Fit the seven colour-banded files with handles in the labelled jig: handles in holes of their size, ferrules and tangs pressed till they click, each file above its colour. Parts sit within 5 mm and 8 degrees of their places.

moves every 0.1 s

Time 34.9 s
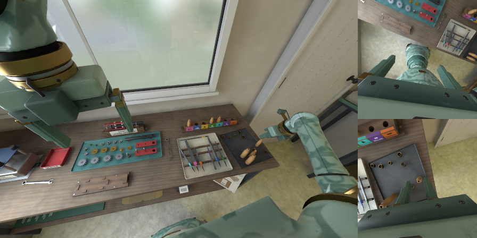C547 R620637347494594533599501516032e611595258 L459550286500600502595499531110e398487248

R500501500
R500507500
R500513500
R501516499500500499500
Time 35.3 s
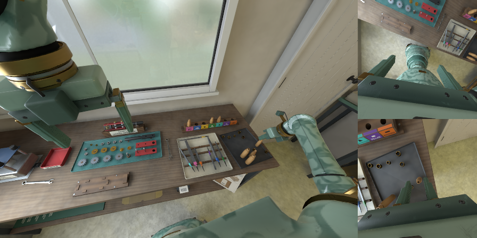C547 R620641347494594533599501516032e610596258 L459550286500600502595499531110e398487248

R501516499
R500510499
hold
hold
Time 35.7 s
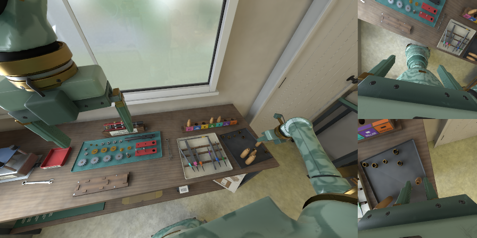C547 R620645347494594533599500516032e609597258 L459550286500600502595499531110e398487248

R500499500501500500468
hold
hold
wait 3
R499494500
